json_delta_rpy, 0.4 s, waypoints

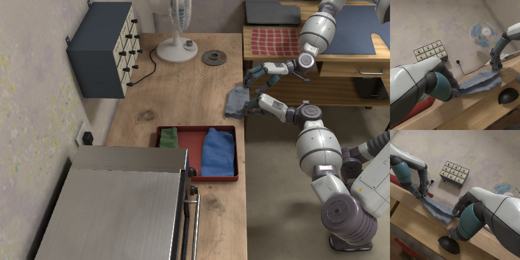R 587 -221 825, 69 30 -66, 65 15 75, 46, tips 21 25 154, 30 92 155, 6 91 155. L 614 -51 844, 70 -27 -66, -65 13 -75, 0, tips 22 -49 154, 29 -67 156, 6 -60 154. Base. Camera 700 985 1855, 9 -67 -74, -100 -9 -4

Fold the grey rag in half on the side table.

{"right": {"position": {"x": 13.0, "y": -0.6, "z": 8.6}, "rotation": {"roll": 0.0, "pitch": 0.7, "yaw": -0.2}, "thumb": {"thumb_x": 0.0, "thumb_y": -0.3, "thumb_z": -0.3}, "index": {"index_x": 0.2, "index_y": 0.6, "index_z": -0.2}, "middle": {"middle_x": -0.1, "middle_y": -0.6, "middle_z": -0.1}}, "left": {"position": {"x": 0.3, "y": 0.2, "z": -0.7}, "rotation": {"roll": 0.0, "pitch": 0.5, "yaw": -0.3}, "thumb": {"thumb_x": 1.9, "thumb_y": -25.5, "thumb_z": -9.7}, "index": {"index_x": -0.7, "index_y": 17.0, "index_z": -7.0}, "middle": {"middle_x": 0.0, "middle_y": 5.9, "middle_z": -3.3}}, "base": {"forward": 0.1, "left": -0.1, "turn_left": 0.0}}
